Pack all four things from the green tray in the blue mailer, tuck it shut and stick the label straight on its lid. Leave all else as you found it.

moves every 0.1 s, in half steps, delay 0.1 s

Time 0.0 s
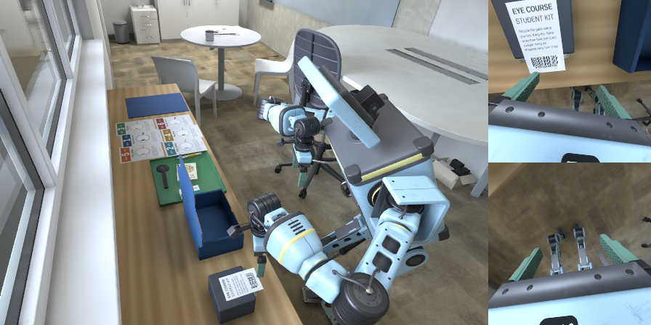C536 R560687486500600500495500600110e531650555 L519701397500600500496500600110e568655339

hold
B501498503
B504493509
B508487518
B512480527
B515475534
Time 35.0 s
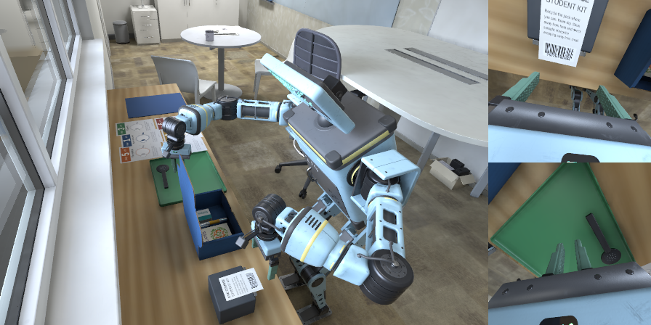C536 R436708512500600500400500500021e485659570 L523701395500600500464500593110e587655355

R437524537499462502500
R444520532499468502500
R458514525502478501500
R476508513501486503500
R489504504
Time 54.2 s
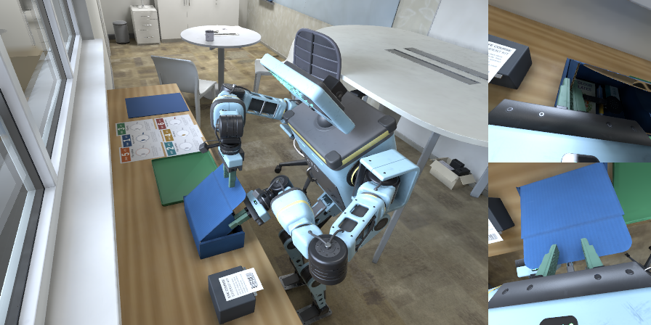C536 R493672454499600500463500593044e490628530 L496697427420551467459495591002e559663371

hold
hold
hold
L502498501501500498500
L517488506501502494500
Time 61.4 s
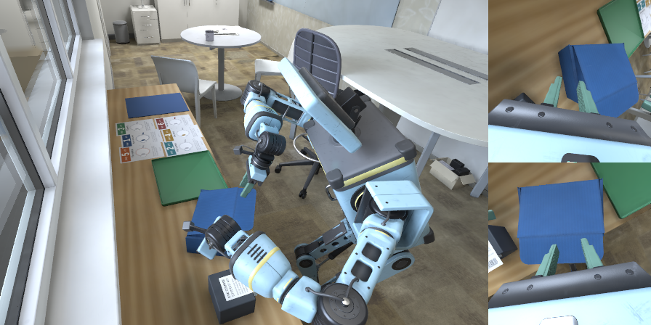C536 R506683455463593499493499600044e514625531 L479694408476580554547461579030e553654332

R530500484498510484500 L459514535506528485500
R534500484498510482500 L457514539506532483500
R535498482498510482500 L457512539506530483500
R533498482498510482500 L461510537506528485500
R530498484498508484500 L465510534506526485500
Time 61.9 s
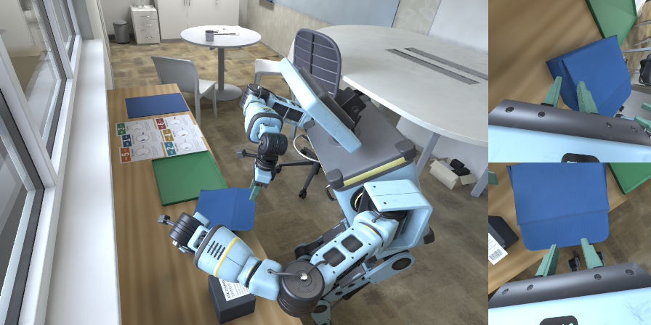C536 R515682450478598501502500600044e514626526 L468698417503579561558449563030e535658350

R526498487500506486500 L472508533506524487500
R519500490499506490500 L480506532503520490500
R515500494499504492500 L484506530503516492500
R511498495 L488504547503512492500
R504500497500502498500 L494506578
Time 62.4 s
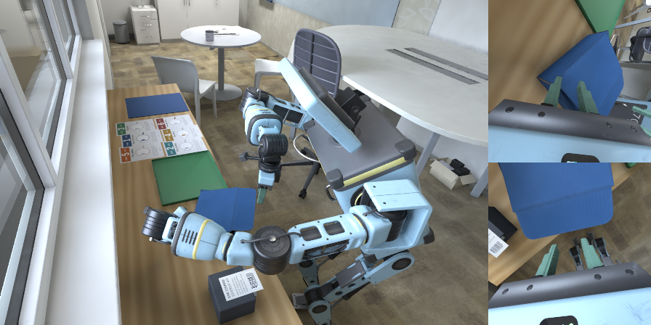C536 R521682447490599501508500600044e513628522 L462699425525574562564439547030e522659376

L503506597
R500500500 L511504600e496500532
L513500586
L510500564
L505502537
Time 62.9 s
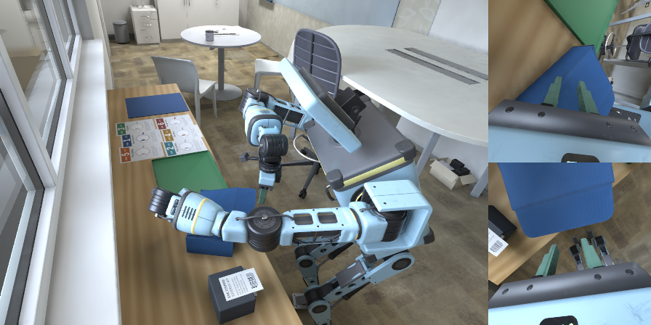C536 R522682447491600501509500600044e513628522 L463701450529573562564437544030e519659392

L502500514
hold
L500500498
hold
hold
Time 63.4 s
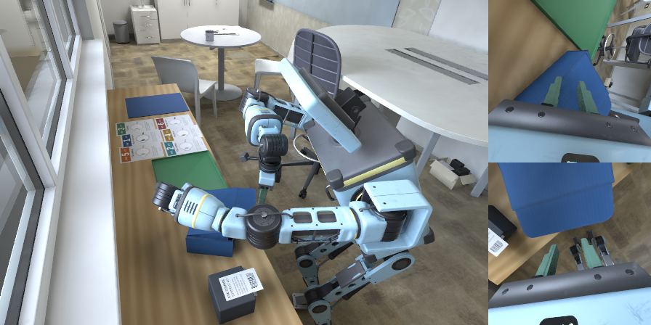C536 R522682447491600501509500600044e513628522 L463701455529573562564437544030e519660393

R500526500499500496500e497508504 L500500500500500500540
R500552500499500490500e491528505 L502500500500500500540
R496566501500500488500 L508506499500500500540
R490570501499500490500 L516510498500502500540
R482566502500500500500 L518512498500502500540
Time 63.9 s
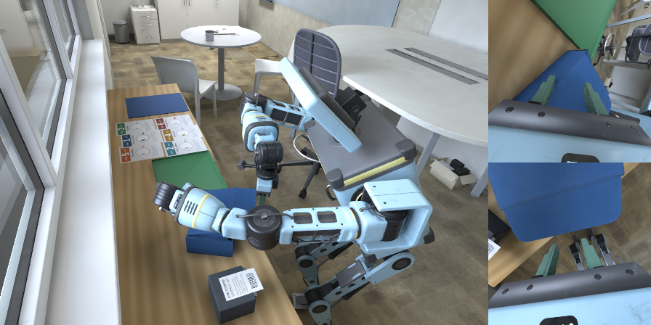C536 R522691447497600501509500600044e512634522 L464701455529573562564437544061e520660392

R471554502499500508500 L518510498500500500528
R461542503500500512500 L512506500
R447534505502500514500
R432522507502502514500
R434514508500502512500e499500504 L506506501
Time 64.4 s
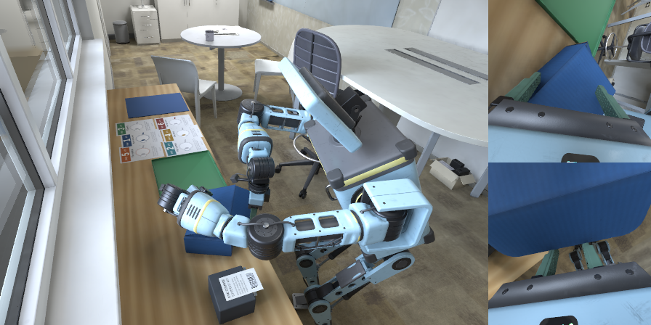C536 R514705447492600501508500600044e510641523 L467703455528573562565438544105e520662386

R443504507501502510500e501494504 L504514501e500504502
R451498506501502508500e501494504 L504522501
R469496504 L504526501
L506534501
L506542501
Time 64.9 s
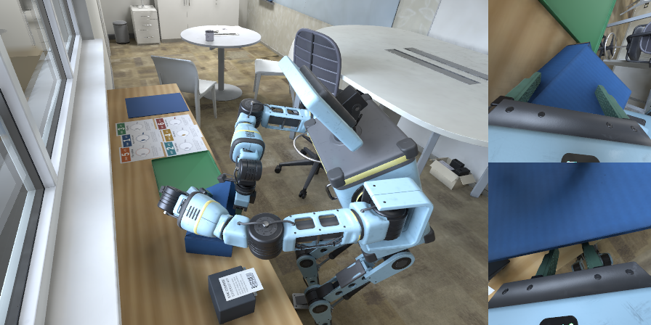C536 R502707448485599501508500600044e510641524 L467704455528572563564437543105e521661387

R494498501 L504542501
hold
L506516503
hold
hold
